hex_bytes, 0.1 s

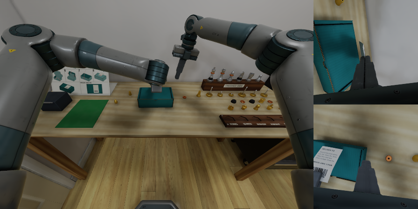R 126 289 605, -18 98 5, 98 18 1, 0. L -4 288 547, -1 55 84, -1 -84 55, 0. Base. Head 0 40. Camera 451, 0 65 76, 100 0 0

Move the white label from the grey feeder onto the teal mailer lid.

800800800800800800FFF7F78027FD800800800FFF800800800800800
